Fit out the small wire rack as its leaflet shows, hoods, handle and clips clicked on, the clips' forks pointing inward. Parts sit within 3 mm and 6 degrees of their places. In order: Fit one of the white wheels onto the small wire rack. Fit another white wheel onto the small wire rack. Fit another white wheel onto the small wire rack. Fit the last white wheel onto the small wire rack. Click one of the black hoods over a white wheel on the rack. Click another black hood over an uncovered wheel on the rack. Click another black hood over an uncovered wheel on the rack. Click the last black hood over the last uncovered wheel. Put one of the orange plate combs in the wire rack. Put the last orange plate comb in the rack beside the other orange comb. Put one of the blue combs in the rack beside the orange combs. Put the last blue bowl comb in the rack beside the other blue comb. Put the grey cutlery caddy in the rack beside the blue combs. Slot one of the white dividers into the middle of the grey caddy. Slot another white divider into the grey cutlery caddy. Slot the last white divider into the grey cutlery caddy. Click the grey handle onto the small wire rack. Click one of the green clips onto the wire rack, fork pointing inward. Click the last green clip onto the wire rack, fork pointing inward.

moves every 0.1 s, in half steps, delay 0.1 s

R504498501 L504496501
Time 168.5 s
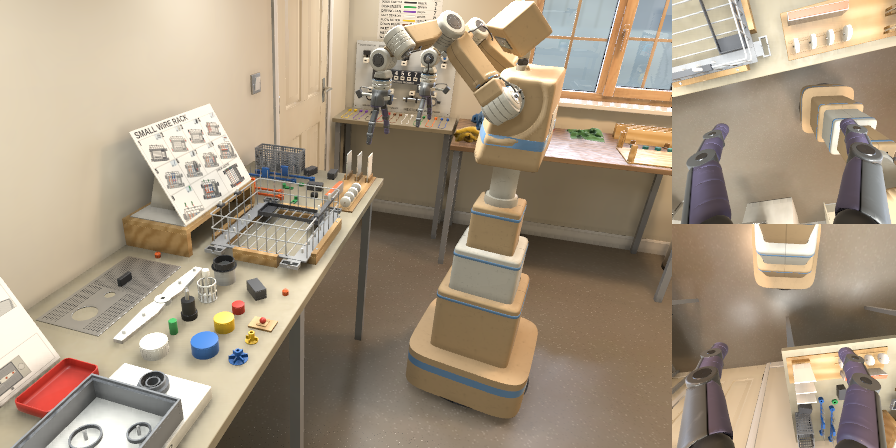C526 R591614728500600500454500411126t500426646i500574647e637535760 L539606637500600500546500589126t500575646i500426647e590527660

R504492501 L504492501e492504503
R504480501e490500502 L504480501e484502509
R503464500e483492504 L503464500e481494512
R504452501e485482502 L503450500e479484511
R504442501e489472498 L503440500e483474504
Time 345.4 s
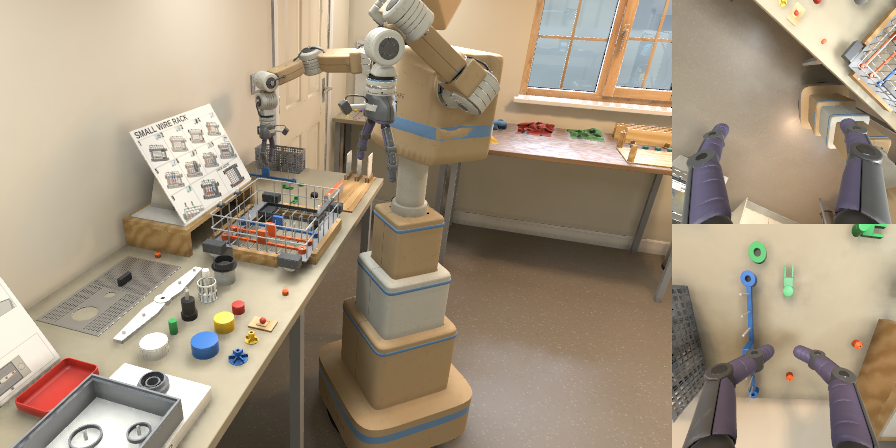C526 R437657718500600499472499404022t500481645i500519647e481563737 L525584496501600500462500592126t500575646i500426647e536511548

R479526562
R489520533503502503500
R498514511
R501506501
hold
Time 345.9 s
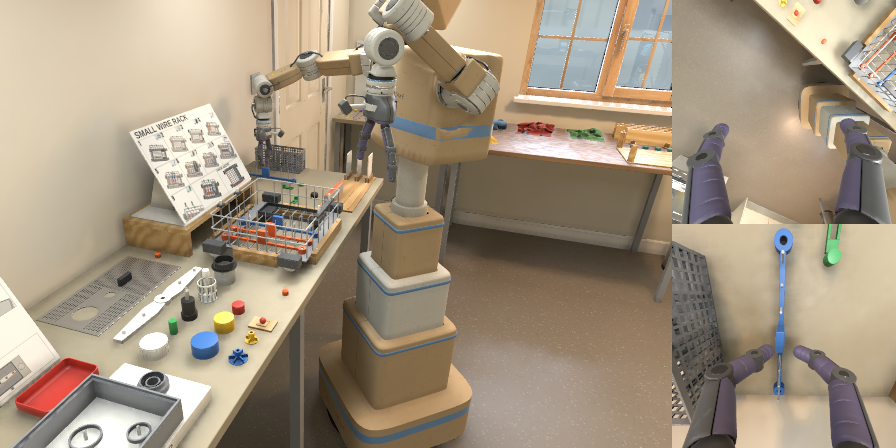C526 R432664732500600499470499405022t500481645i500519647e479567735 L525584496501600500462500592126t500575646i500426647e536511548

hold
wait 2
R504498498
R506506503501500499500
R509514505
R507524504
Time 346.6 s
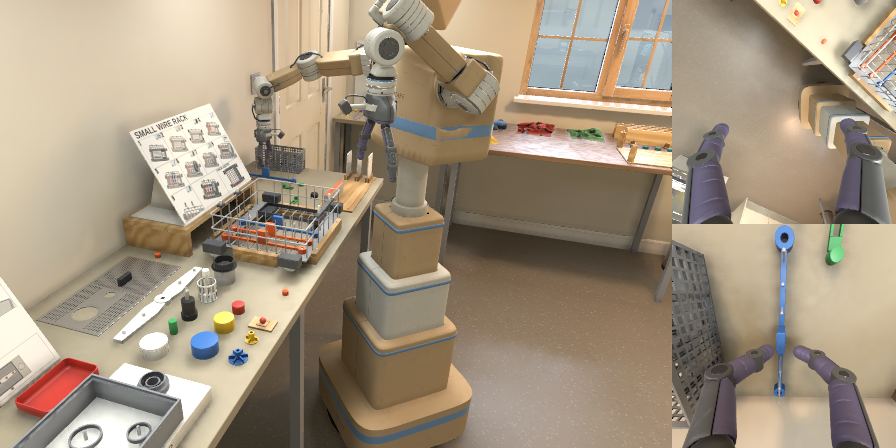C526 R432665732500600500470500405022t500481646i500519647e479567734 L525584496501600500462500592126t500575646i500426647e536511548

R504526501
R504522498
R504514498
hold
R503498500
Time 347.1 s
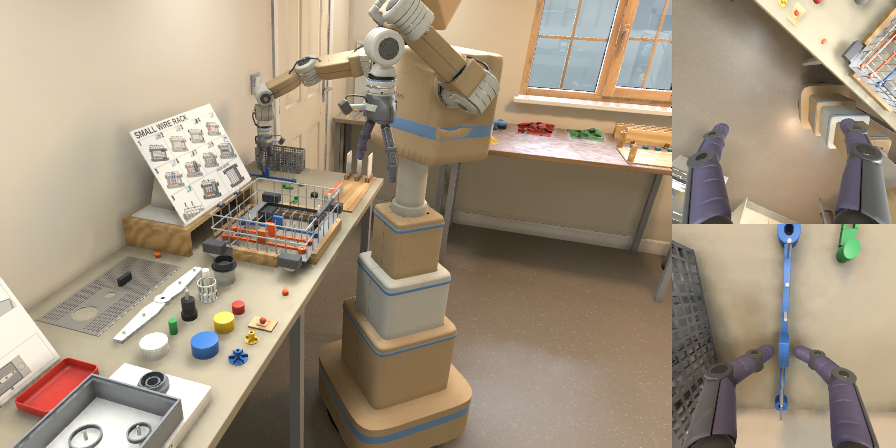C526 R433672733501600500470500405022t500481646i500519647e478571732 L525584496501600500462500592126t500575646i500426647e536511548

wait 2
R504496498t500501501i500497500
Rt500504501i500494500
hold
Rt500506500i500494500
Rt500506500i500494500
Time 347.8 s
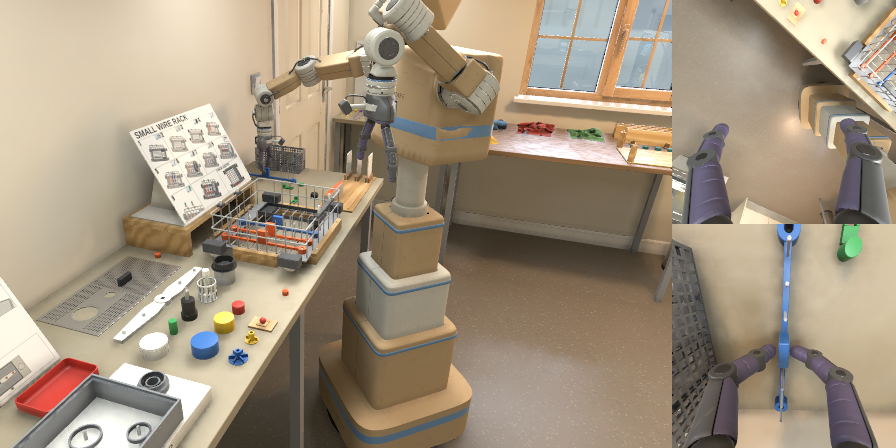C526 R432672733500600500470500405014t500483646i500515647e478571732 L525584496501600500462500592126t500575646i500426647e536511548

Rt500506500i500494500
Rt500503499i500496498
Rt500512493i500481490
Rt500522487i500468480
Rt500526485i500463476
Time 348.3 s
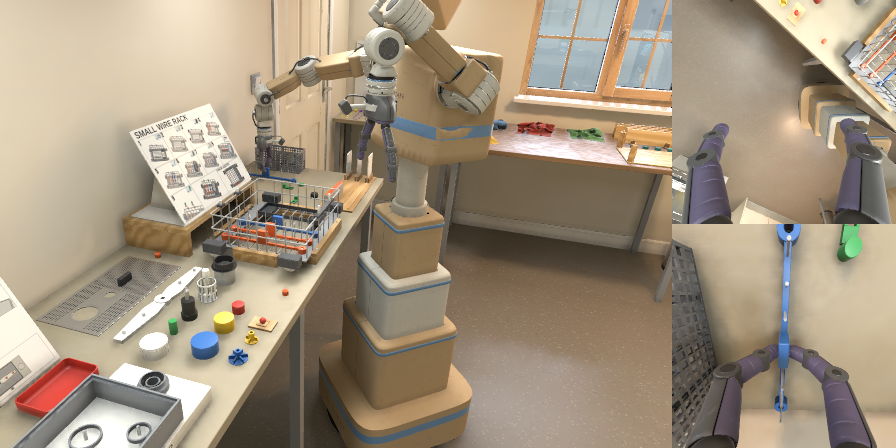C526 R432672733500600500470500405007t500488646i500511647e478571732 L525584496501600500462500592126t500575646i500426647e536511548

hold
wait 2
R504486498
R505472497
R514454478
R529438456
